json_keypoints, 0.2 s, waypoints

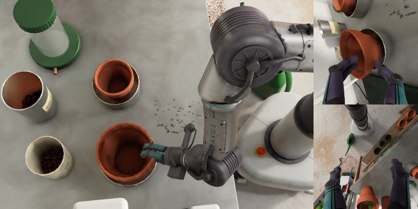R 223 36 1192, 0 0 -100, 0 100 0, 83, tips 0 -50 96, 8 49 97, -8 49 97. L 260 482 1008, 66 27 -70, -67 -21 -71, 27, tips 0 20 96, 8 -18 97, -8 -18 97. Camera 136 575 1767, 23 -23 -95, -77 -64 -4
{"right": {"points": [222.8, 36.4, 1312.4, 222.9, -15.2, 1192.4, 222.8, 88.0, 1192.4], "thumb": [0.0, -49.8, 96.1], "index": [7.6, 49.0, 96.9], "middle": [-7.6, 49.0, 96.9]}, "left": {"points": [181.1, 449.4, 1092.3, 244.0, 477.4, 991.3, 275.6, 487.2, 1024.6], "thumb": [0.0, 19.9, 96.0], "index": [7.6, -18.4, 96.5], "middle": [-7.6, -18.3, 96.8]}}

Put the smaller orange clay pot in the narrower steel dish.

{"right": {"points": [222.5, 36.0, 1312.7, 222.6, -15.6, 1192.7, 222.5, 87.6, 1192.7]}, "left": {"points": [162.0, 441.0, 1121.0, 218.3, 467.1, 1012.8, 263.8, 481.2, 1061.3], "thumb": [0.0, 31.9, 95.9], "index": [7.6, -31.0, 96.5], "middle": [-7.6, -30.8, 96.7]}}
